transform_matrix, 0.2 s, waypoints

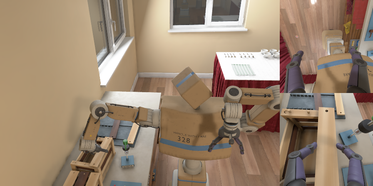R 42 -605 159, -61 10 -78, 12 99 4, 49, tips 0 -32 145, 0 34 146. L 250 132 439, 0 0 -100, 0 -100 0, 126, tips 0 75 146, 0 -74 147. Base. Camera 1132 -88 1271, -85 -17 -50, -17 98 -6
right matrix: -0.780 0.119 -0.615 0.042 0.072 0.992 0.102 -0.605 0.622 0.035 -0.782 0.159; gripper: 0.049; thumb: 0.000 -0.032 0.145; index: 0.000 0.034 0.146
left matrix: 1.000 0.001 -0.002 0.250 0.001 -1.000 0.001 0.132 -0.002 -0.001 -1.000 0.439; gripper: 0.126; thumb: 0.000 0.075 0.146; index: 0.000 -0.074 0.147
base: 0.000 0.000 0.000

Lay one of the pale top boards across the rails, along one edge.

right matrix: -0.780 0.120 -0.614 0.042 0.072 0.992 0.102 -0.603 0.621 0.035 -0.783 0.157; gripper: 0.034; thumb: 0.000 -0.001 0.134; index: 0.000 -0.011 0.127
